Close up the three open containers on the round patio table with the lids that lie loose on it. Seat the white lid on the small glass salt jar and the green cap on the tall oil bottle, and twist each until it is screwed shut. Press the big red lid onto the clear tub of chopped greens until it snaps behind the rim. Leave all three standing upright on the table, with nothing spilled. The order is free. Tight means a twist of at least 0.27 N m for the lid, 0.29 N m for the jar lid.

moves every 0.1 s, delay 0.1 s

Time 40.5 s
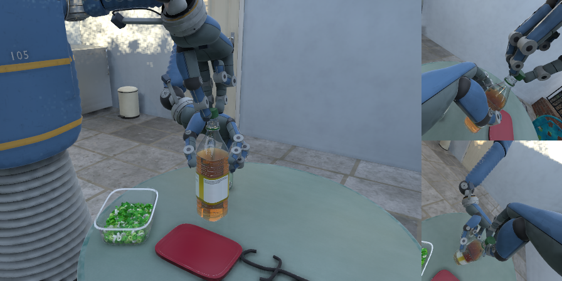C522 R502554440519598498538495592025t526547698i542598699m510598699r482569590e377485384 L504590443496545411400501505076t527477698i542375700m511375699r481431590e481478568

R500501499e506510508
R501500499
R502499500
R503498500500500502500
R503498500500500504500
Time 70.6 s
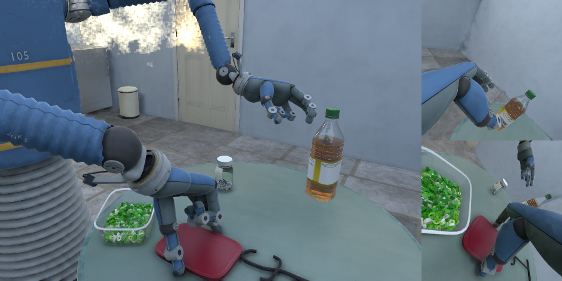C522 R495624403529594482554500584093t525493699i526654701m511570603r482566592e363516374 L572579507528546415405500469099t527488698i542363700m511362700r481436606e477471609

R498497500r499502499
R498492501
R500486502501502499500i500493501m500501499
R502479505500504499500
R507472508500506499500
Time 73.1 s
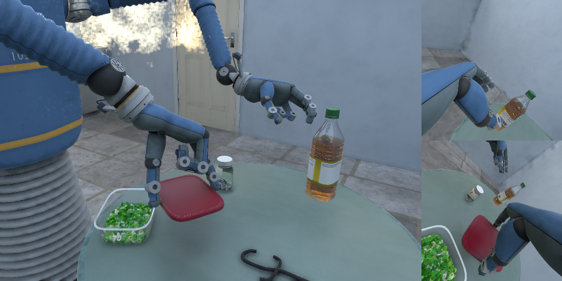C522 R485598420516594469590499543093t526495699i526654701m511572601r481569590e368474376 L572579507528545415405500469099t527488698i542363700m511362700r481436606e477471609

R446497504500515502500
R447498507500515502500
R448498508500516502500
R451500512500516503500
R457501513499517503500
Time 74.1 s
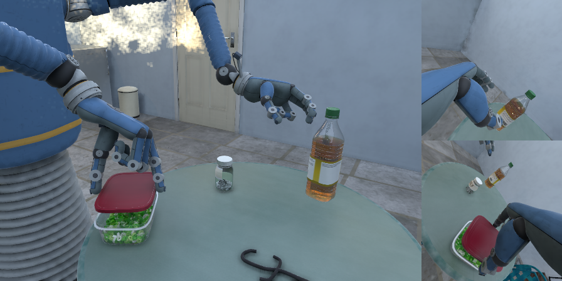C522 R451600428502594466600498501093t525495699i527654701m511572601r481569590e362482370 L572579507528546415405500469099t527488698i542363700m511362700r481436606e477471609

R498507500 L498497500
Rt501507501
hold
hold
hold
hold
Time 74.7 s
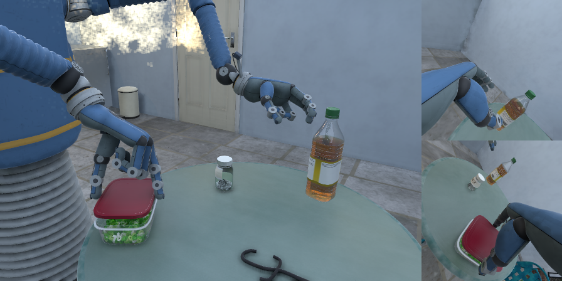C522 R451604428500594465600499499093t525495698i527654701m511572601r481569590e364484371 L572579507528546415405500469099t527488698i542363700m511362700r481436606e477471609

hold
hold
R498499499
hold
hold
R499499500
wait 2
R498502500
R498505499
R498507499
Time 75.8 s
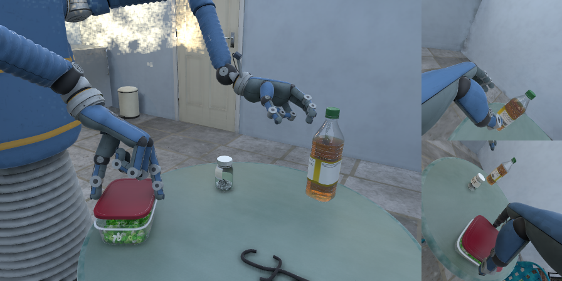C522 R451604428500594465600499499093t525495698i527654701m511572601r481569590e364484371 L572579507528546415405500469099t527488698i542363700m511362700r481436606e477471609

R498507499
R499506500
R499505500
R499504500
R499504499
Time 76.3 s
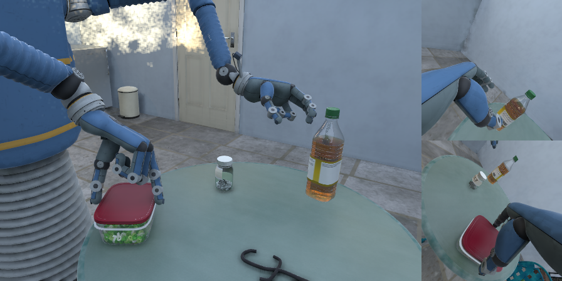C522 R450608428500594465600500499093t525495698i527654701m511572601r481569590e365486372 L572579507528546415405500469099t527488698i542363700m511362700r481436606e477471609

hold
hold
hold
R498500499500501500500t501506501i499494501
Rt501502500i500498500
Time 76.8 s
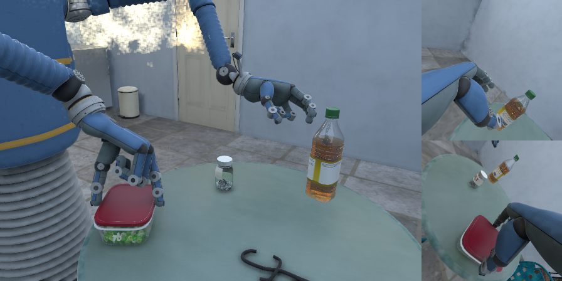C522 R450609428500594465600500499093t525494698i527654701m511572601r481569590e365487372 L572579507528546415405500469099t527488698i542363700m511362700r481436606e477471609

Rt500499500i500501500
Rt500498500i501502500
R499498500i501503500
Rt499496500i500503499
Rt500494499i499505498m500498508r501497507
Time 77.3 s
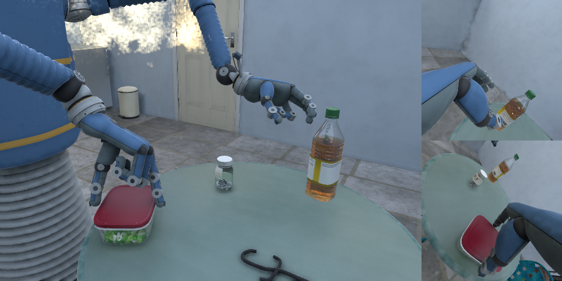C522 R450609428499594465600500498097t526492698i527657701m511572601r481569590e365487372 L572579507528546415405500469099t527488698i542363700m511362700r481436606e477471609

Rt501494499i499507498m500497512r500498508
Rm500499513r500499509
Ri500508498m500500510r500499508
Rr501498507
Rm500500504r501498505
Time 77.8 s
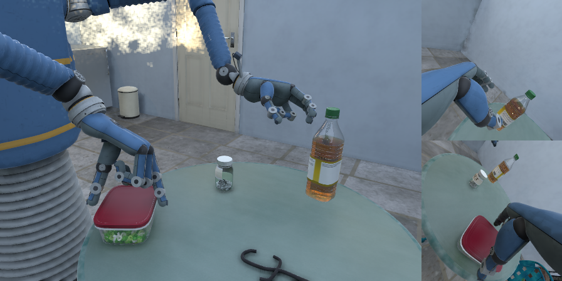C522 R450609428499594465600500498106t526485697i527663699m511570617r481566603e365487372 L572579507528546415405500469099t527488698i542363700m511362700r481436606e477471609

hold
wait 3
R498498500
R498494500
R498490501
R499487501500500499500
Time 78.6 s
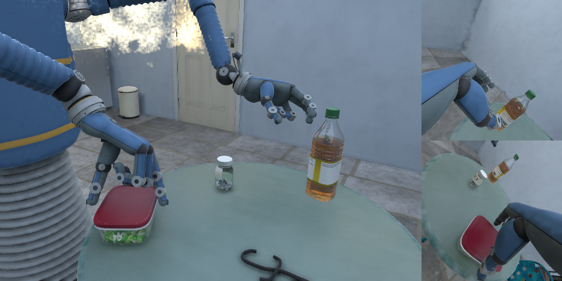C522 R450609428500594465600500498106t526485697i527664698m511570619r482564606e365487372 L572579507528546415405500469099t527488698i542363700m511362700r481436606e477471609

R499487501
R499490500
hold
R498498500
R498499500t500507501i500491501
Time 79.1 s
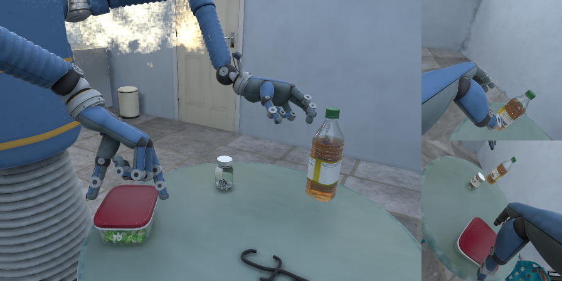C522 R450605428500594465600499498106t526485697i527664698m511570619r482564606e364484372 L572579507528546415405500469099t527488698i542363700m511362700r481436606e477471609

Rt500515501i500483501
Rt500514501i500485501
Rt500510500i500487500
Rt500510500i500487500
Rt500510500i500488500
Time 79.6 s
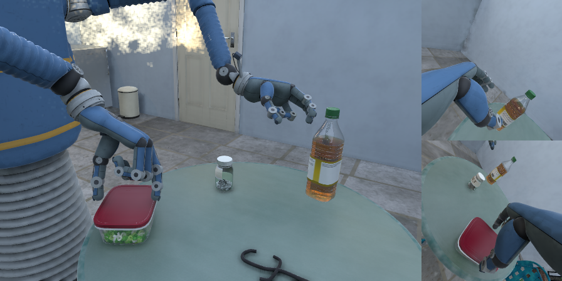C522 R450605428500594465600499498079t527502698i527643700m511570619r482564606e365484372 L572579507528546415405500469099t527488698i542363700m511362700r481436606e477471609

Rt500510500i500495500
Rt500498500
Rt500503500i500493500m500500499r500500499
Rt500501500i500499500m499500500r500500501
hold
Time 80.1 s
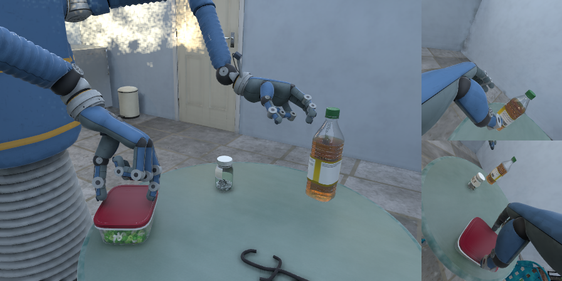C522 R450605428500594465600499498065t526510698i527632700m511570619r482564606e365484372 L572579507528546415405500469099t527488698i542363700m511362700r481436606e477471609

Rt500503500m500500501
hold
Rt500503500
Rt500504500i500494500m500500499r500500499
Rt501512499i501486499m500500495r500500495
Rt500501500i500498500m499500500r499500500
Ri499507500m500500502
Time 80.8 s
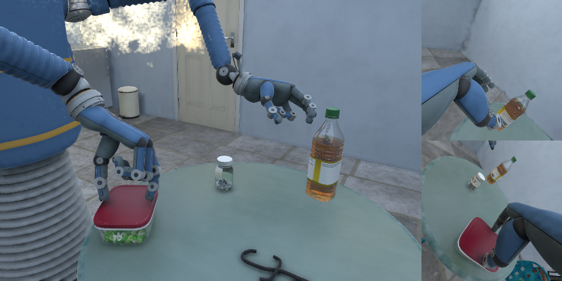C522 R450605428500594465600499498055t527518698i527627700m511570618r482564605e365484372 L572579507528546415405500469099t527488698i542363700m511362700r481436606e477471609

Rr500500503
hold
Ri500501500
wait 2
R499501500
R499504500e501508500
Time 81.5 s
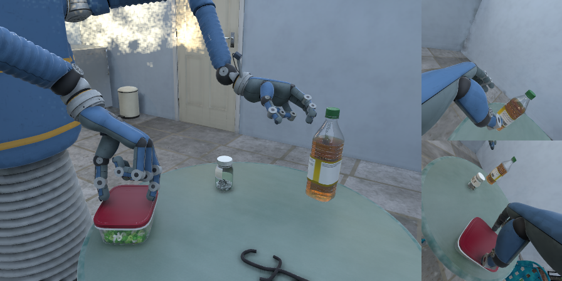C522 R450605428500594465600499498060t526516698i526634700m511570620r482564607e365484372 L572579507528546415405500469099t527488698i542363700m511362700r481436606e477471609

R499506500
R498506500
R498506499
R498509499
R498511499
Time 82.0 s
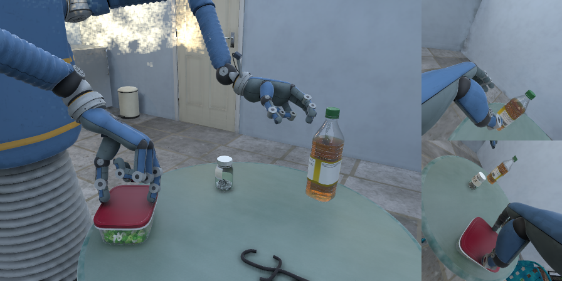C522 R450606428500594465600500498061t525515698i526634699m511570620r482564607e365486372 L572579507528546415405500469099t527488698i542363700m511362700r481436606e477471609

R497512498t502501499
R497512497501499499500
Rt504502500i502501501
Rt504503501
Rt505504501
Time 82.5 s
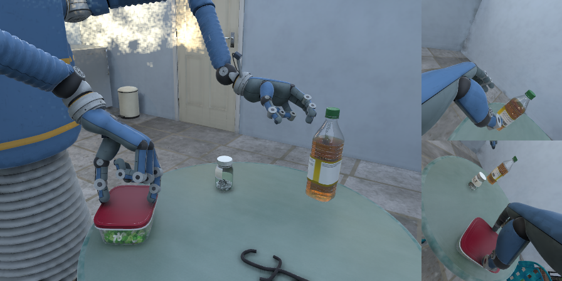C522 R451607429500594466600499498062t524514697i525633700m511570620r482564607e365486372 L572579507528546415405500469099t527488698i542363700m511362700r481436606e477471609

Ri503502501
Rt506504501
R496508498t506505501
R496501498i503503500
R497497498t506496501i503512500
R498495499t506485501i503522499
R498493500t505475500i502532497
R497492501500500499500t503477499i499521497
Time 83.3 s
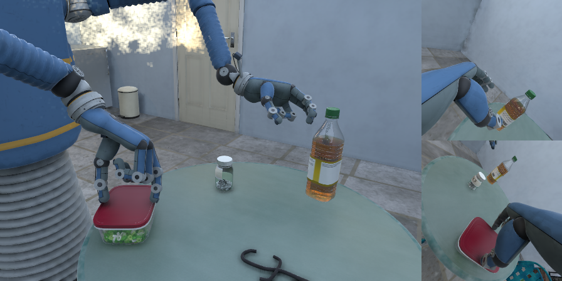C522 R451606428500594466600500499072t529510699i529646700m511570620r482564607e364485371 L573579507528546415405500469099t527488698i542363700m511362700r481436606e477471609

R498492500t497494499i498497500
Rt495495499i497497501
Rt496494499i499502500
Rt498493499
hold
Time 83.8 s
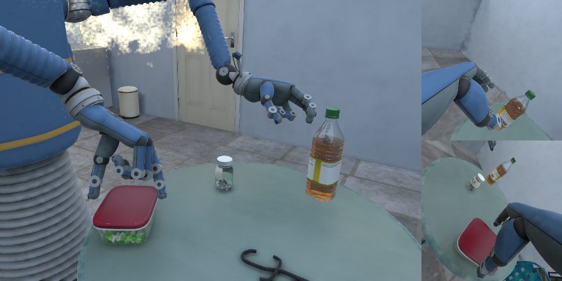C522 R450604428501594466600499499104t527487698i527663699m511570620r482564607e364484371 L572579507528546415405500469099t527488698i542363700m511362700r481436606e477471609

hold
hold
R498499500
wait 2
R499502500
R499509500
R499515500
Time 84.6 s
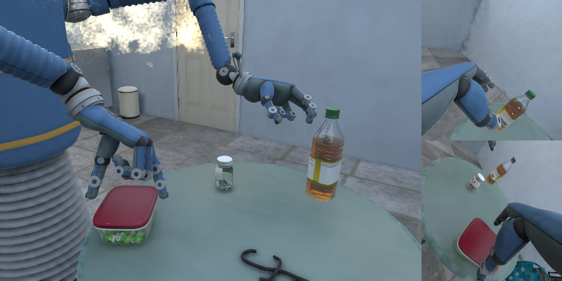C522 R450605428501594466600499499107t527484697i527665698m511570620r482564607e364484371 L572579507528546415405500469099t527488698i542363700m511362700r481436606e477471609

R498519500
R498515500
hold
hold
hold
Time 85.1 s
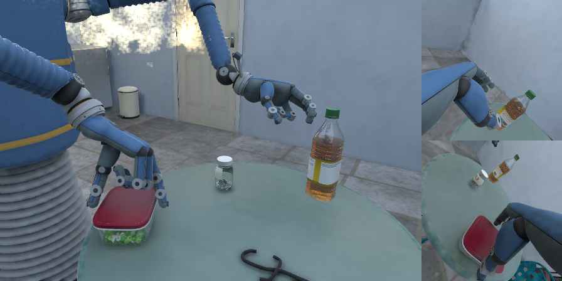C522 R450611428500594466600499499107t527484697i527665698m511570620r482564607e365488372 L572579507528546415405500469099t527488698i542363700m511362700r481436606e477471609

Rt500512501i500490501
Rt500515501
Ri499492501
Rt499499500
Rt499506502i500487503m500500497r500500498
Rt500517503i501478503m500499495r500500495
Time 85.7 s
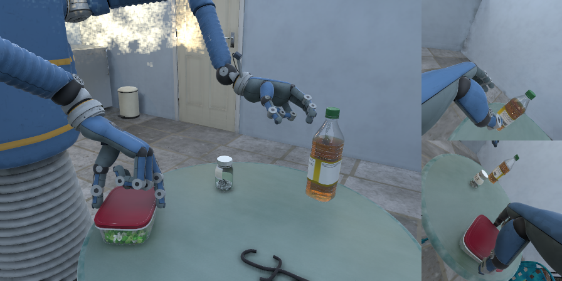C522 R450611428501594466600499499092t527495698i526657699m511570620r482564607e365489372 L572579507528546415405500469099t527488698i542363700m511362700r481436606e477471609

Rt501527503i502473503m500499495
Rm500500495r500500495
R499498500m500500495r500500495
R499496500t500527502i501475502m500500495e501503501
R499494500m500500495r500501496
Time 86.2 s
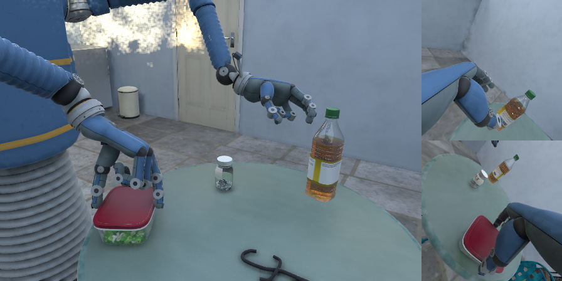C522 R450611428501594466600499499091t527495698i527653700m511570612r482564599e365488372 L572579507528546415405500469099t527488698i542363700m511362700r481436606e477471609

R499492500m500500495r500501496
R499492500m500500495r500501496
Rm500500495r500501496
R498496500
Rm500502498r500502498
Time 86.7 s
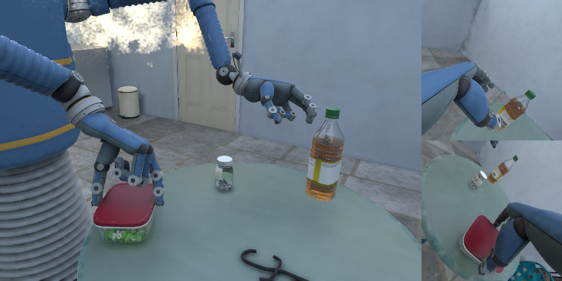C522 R450609428501594466600499499090t526495698i527653700m511570604r482566593e364488371 L572579507528546415405500469099t527488698i542363700m511362700r481436606e477471609

hold
Rm500502499r499502498
hold
R499500500
R499502500
R499505500
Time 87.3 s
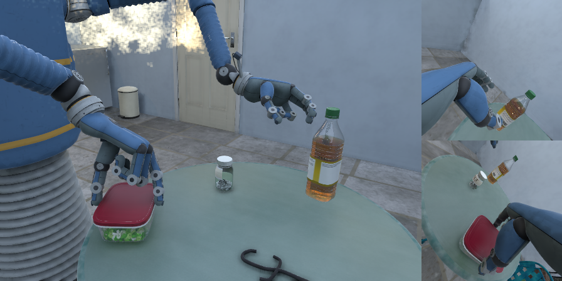C522 R450609428501594466600499499091t526495698i527653700m511572601r481569590e364488371 L572579507528546415405500469099t527488698i542363700m511362700r481436606e477471609

R499505500t501520502i501481502
R499503500t500507501i500494501
Rt500499500i500501500
R498499499t500498500i500502500
Rt500497500i500503500
Rt500497500i500500501
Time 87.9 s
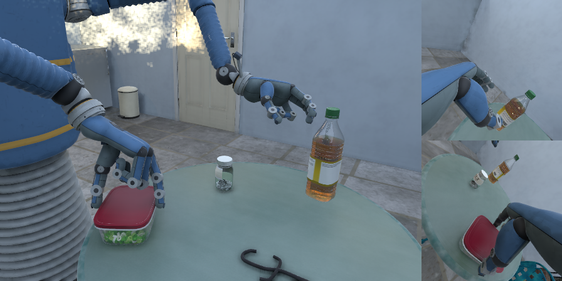C522 R450611428501594466600499499095t527493698i527655700m511572601r481569590e365489372 L572579507528546415405500469099t527488698i542363700m511362700r481436606e477471609

Rt500493499i500508499m500498508r501498507
R499499500m500499509r501498508
Rm500500509r500499510
Rm500500509r500499509
Ri500501500m500499508r500498507
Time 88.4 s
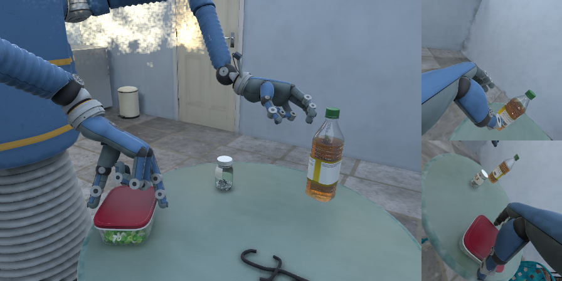C522 R450611428501594466600499499106t526485697i527664698m511571610r482567598e365489372 L572579507528546415405500469099t527488698i542363700m511362700r481436606e477471609

Rm500499506r500498505
Rm500500503
hold
R499497500m500500501
R498488500
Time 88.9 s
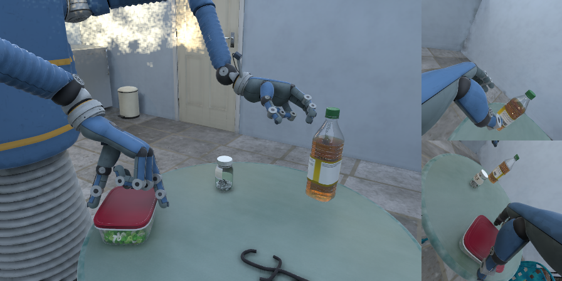C522 R450611428501594466600499499107t526485697i527665698m511570619r481564606e365489372 L572579507528546415405500469099t527488698i542363700m511362700r481436606e477471609

R498476500
R498462501
R498453502e495471498
R499444505e496466501
R499439508e496462502
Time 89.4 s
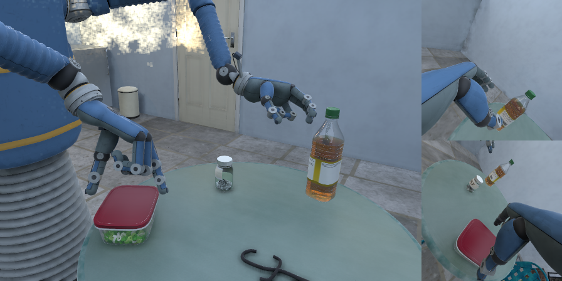C522 R450599428501594466600498499107t526485697i527665698m511570619r481564606e363482371 L572579507528546415405500469099t527488698i542363700m511362700r481436606e477471609

R499436511e497460505
R498439511e497462506
R498449510
R498462507
R498478504
